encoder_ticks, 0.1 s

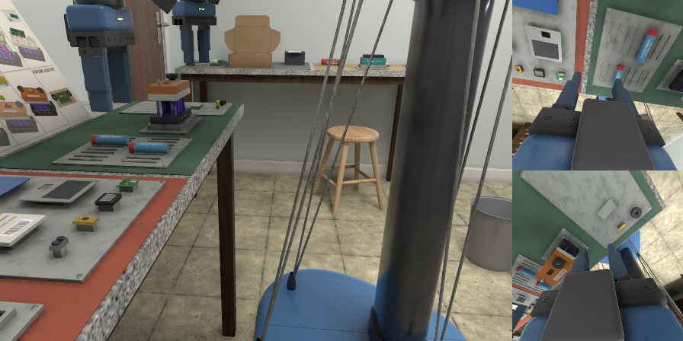R joints -15 -4 105 0 -102 50, 401 -132 936, 0 0 -100, -58 -81 0, 36. L joints 9 -1 97 0 -96 -9, 423 273 906, 0 0 -100, 1 -100 0, 58. Torso joints 832. Base. Camera 156 806 1001, 10 -93 -35, -99 -11 0
1883,2005,3247,2049,892,2618,36,2156,2033,3155,2049,954,1949,58,832,0,0,2048

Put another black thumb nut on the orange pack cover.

1929,1976,3248,2046,919,2278,36,2155,2033,3156,2048,954,1949,58,832,0,0,2048
